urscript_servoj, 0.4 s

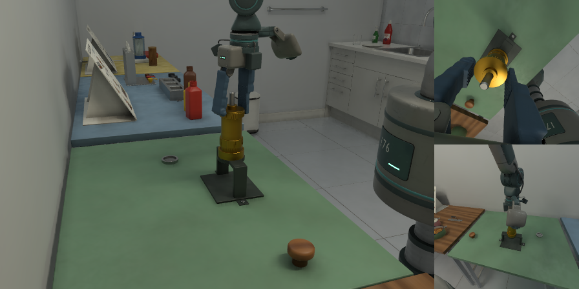R joints 7 31 114 -1 34 -130, 520 -62 202, 1 -1 -100, -83 -56 0, 58. Torso joints 243. Base. Camera 639 796 443, -7 -93 -36, -100 7 0
servoj([0.1223, 0.5425, 1.9935, -0.0145, 0.5938, -2.2742])
rq_move(91)
set_torso([0.243])
set_base([0.000, 0.000, 0.0000])

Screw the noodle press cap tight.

servoj([0.0748, 0.5383, 2.0028, 0.0061, 0.5978, -1.2818])
rq_move(121)
set_base([0.000, 0.000, -0.0003])
